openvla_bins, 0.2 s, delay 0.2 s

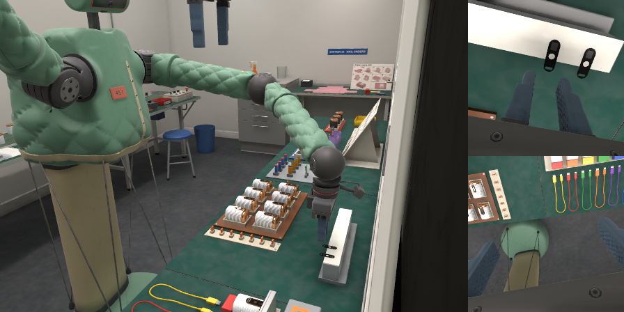R -43 -228 681, 3 94 33, -33 32 -89, 110. L 245 215 958, 3 94 33, -40 31 -86, 25. Camera 624, -3 -94 -33

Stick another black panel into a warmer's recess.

128 128 128 128 128 128 255 128 128 128 128 128 128 58
